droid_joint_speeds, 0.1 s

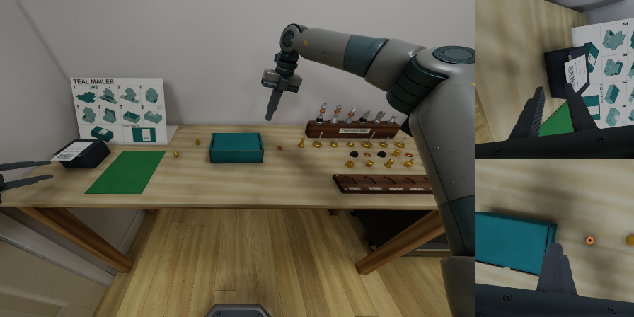R joints 110 22 -100 63 -67 88 40, 746 -127 162, 5 18 -98, 1 -98 -18, 0. L joints 120 111 -110 117 76 -45 -81, 516 643 82, 84 -1 -54, 54 0 84, 36. Torso joints 578. Base. Head 0 40. Camera 139 2 453, 76 0 -65, 0 -100 0

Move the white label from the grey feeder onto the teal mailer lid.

[0.00, 0.00, 0.00, 0.00, 0.00, 0.00, 0.00, 1.00, 0.00, -0.11, -0.05, -0.05, -0.06, 0.05, 0.10, 0.72, 0.000, 0.000, 0.000, 0.00, 0.00, 0.00]
